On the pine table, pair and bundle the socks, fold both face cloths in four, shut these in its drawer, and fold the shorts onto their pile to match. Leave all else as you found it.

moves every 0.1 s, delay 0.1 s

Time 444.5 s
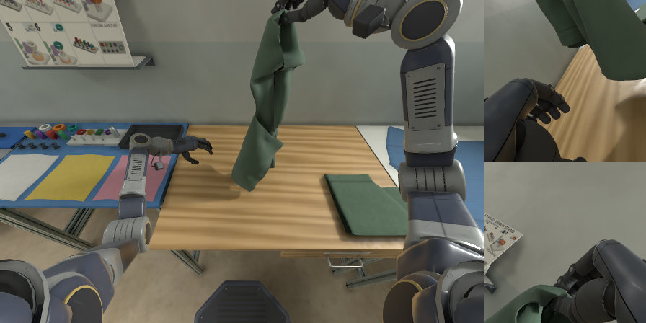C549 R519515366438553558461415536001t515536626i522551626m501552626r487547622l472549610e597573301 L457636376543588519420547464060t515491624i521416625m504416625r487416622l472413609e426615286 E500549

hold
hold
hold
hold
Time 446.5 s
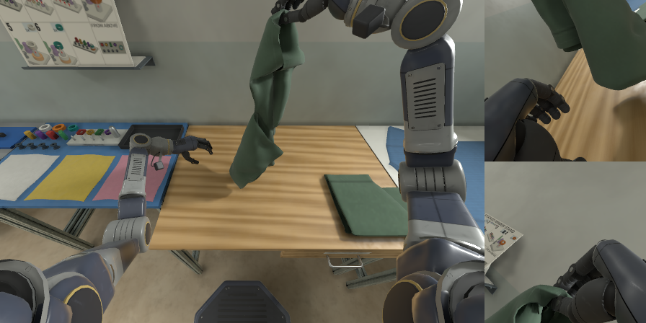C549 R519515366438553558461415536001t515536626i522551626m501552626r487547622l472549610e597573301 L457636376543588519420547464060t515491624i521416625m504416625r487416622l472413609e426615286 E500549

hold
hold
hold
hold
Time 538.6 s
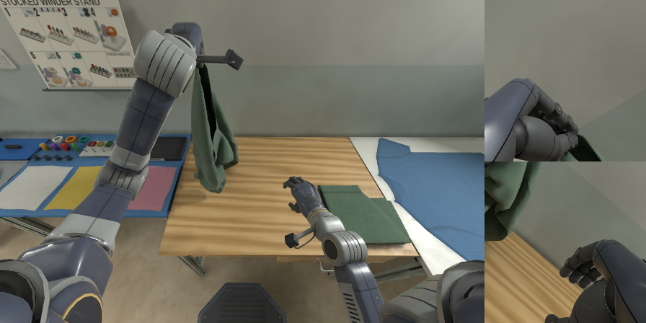C549 R541631326488585552481447582050t515514624i521579625m504580625r488580621l472582610e565622205 L472541375495571570505570429000t515461625i521450626m503453626r487453621l472451610e428584310 E500549

R500480499e500481502 L500479498e500480500
R500480498e499481501 L500479498e500480500
R500481498e499481501 L500480498e500481500
R500482499e500481501 L500481498e500482500
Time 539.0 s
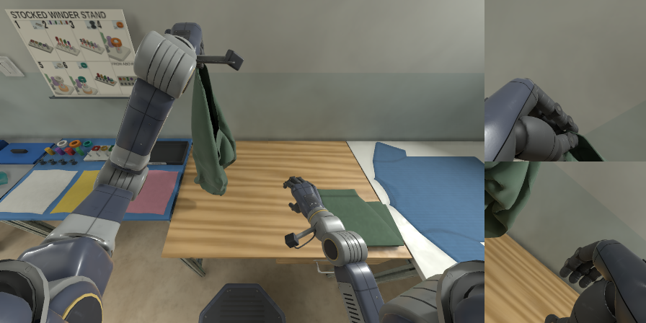C549 R541631326488585552481447582050t515514624i521579625m504580625r488580621l472582610e565622205 L472540374495571570505570429000t515461625i521450626m503453626r487453621l472451610e428584310 E500549

R500480499e500481502 L500480498e500481500
R500480499e500481502 L500479498e500480500
R499481499e500481501 L500480498e500481500
R500484498e500480500 L500483498e499484498
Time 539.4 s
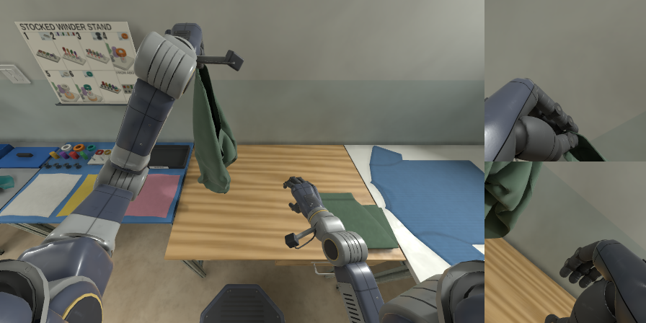C549 R541631326488585552481447582050t515514624i521579625m504580625r488580621l472582610e565622204 L472541374495571570505570429000t515461625i521450626m503453626r487453621l472451610e428584310 E500549

R500490498e500484500 L500489498e499489498
R500496499e500493501
hold
hold
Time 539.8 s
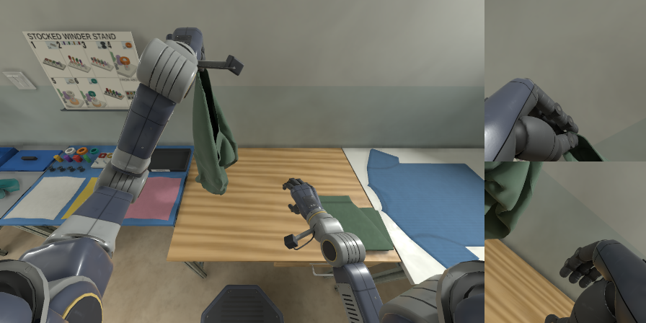C549 R541633326488585552481447582050t515514624i521579625m504580625r488580621l472582610e565622204 L472543374495571570505570429000t515461625i521450626m503453626r487453621l472451610e427586309 E500549

hold
hold
hold
hold
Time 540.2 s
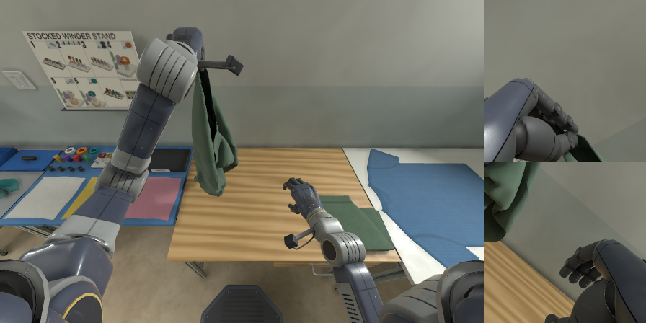C549 R541633326488585552481447582050t515514624i521579625m504580625r488580621l472582610e565622204 L472543374495571570505570429000t515461625i521450626m503453626r487453621l472451610e427586309 E500549

hold
hold
hold
hold
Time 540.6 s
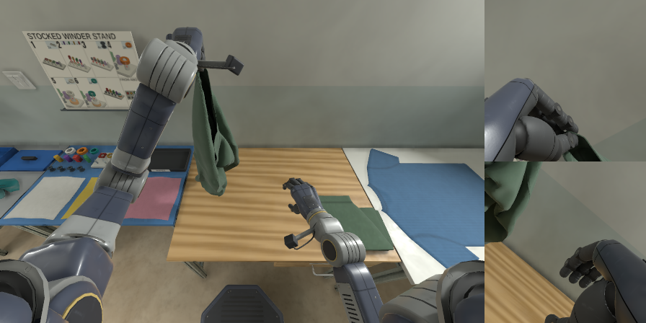C549 R541633326488585552481447582050t515514624i521579625m504580625r488580621l472582610e565622204 L472543374495571570505570429000t515461625i521450626m503453626r487453621l472451610e427586309 E500549

hold
hold
hold
hold
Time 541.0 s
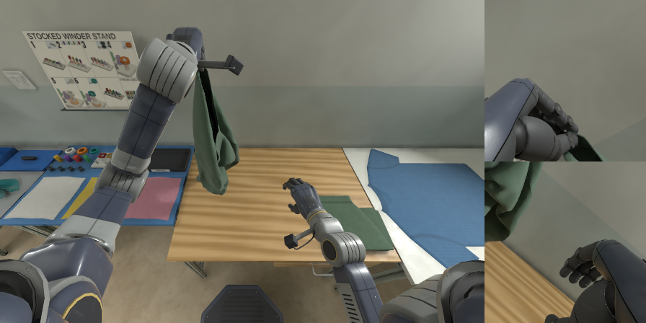C549 R541633326488585552481447582050t515514624i521579625m504580625r488580621l472582610e565622204 L472543374495571570505570429000t515461625i521450626m503453626r487453621l472451610e427586309 E500549

hold
hold
hold
hold
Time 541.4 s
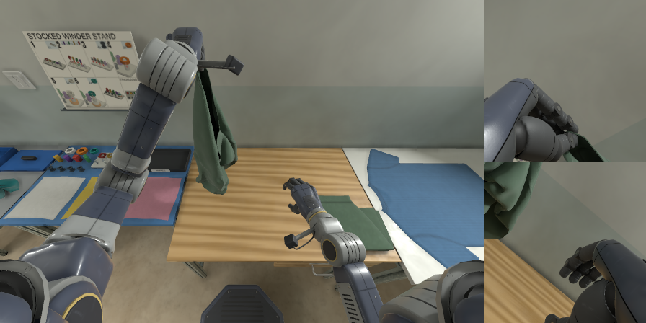C549 R541633326488585552481447582050t515514624i521579625m504580625r488580621l472582610e565622204 L472543374495571570505570429000t515461625i521450626m503453626r487453621l472451610e427586309 E500549

hold
hold
hold
hold
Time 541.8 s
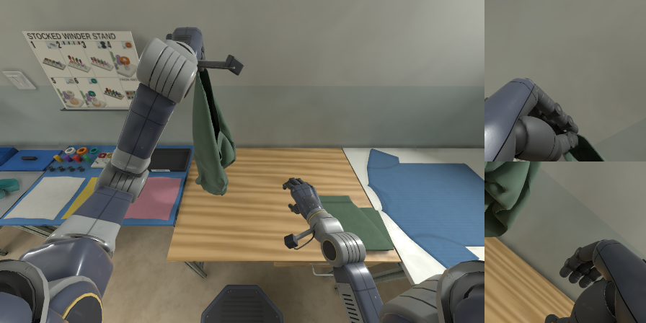C549 R541633326488585552481447582050t515514624i521579625m504580625r488580621l472582610e565622204 L472543374495571570505570429000t515461625i521450626m503453626r487453621l472451610e427586309 E500549

hold
hold
hold
hold
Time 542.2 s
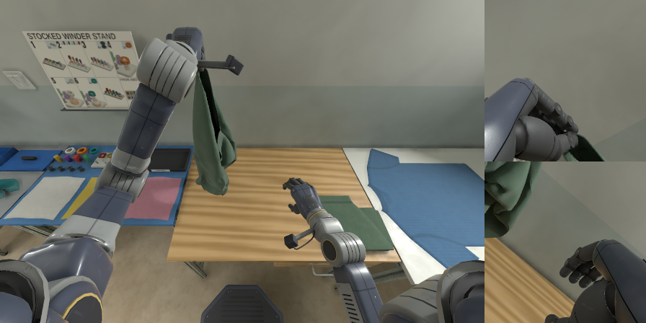C549 R541633326488585552481447582050t515514624i521579625m504580625r488580621l472582610e565622204 L472543374495571570505570429000t515461625i521450626m503453626r487453621l472451610e427586309 E500549

hold
hold
hold
hold
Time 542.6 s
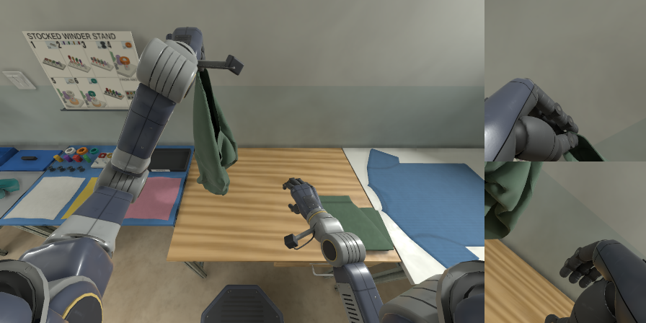C549 R541633326488585552481447582050t515514624i521579625m504580625r488580621l472582610e565622204 L472542374495571570505570429000t515461625i521450626m503453626r487453621l472451610e427586309 E500549

hold
hold
hold
hold
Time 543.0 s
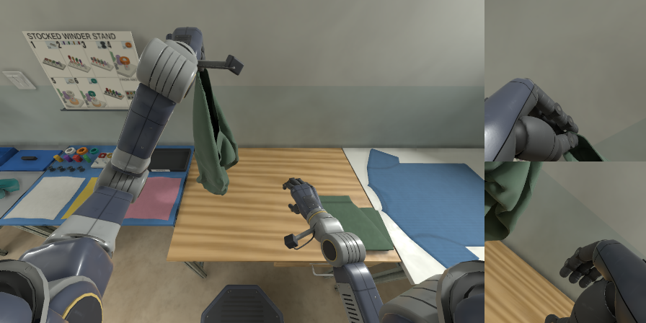C549 R541633326488585552481447582050t515514624i521579625m504580625r488580621l472582610e565622204 L472542374495571570505570429000t515461625i521450626m503453626r487453621l472451610e427586309 E500549

hold
hold
hold
hold
